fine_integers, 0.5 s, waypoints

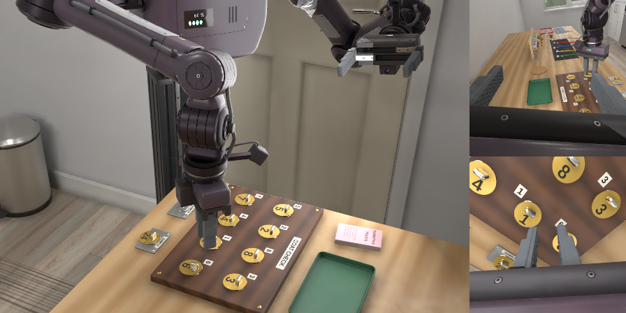R 567 -180 906, 0 0 -100, 100 -4 0, 23. L 477 181 1112, 63 -78 -7, -77 -61 -20, 110. Base. Camera 1295 -441 1518, -79 34 -51, 39 92 1
56684,-18046,90650,22633,21755,-2,2291,47690,18089,111159,17210,-10410,17626,11000,0,0,0

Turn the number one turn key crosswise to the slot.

54600,-15588,88336,12899,28704,-37,0,47744,18172,111128,17215,-10418,17633,11000,-23,-4,0
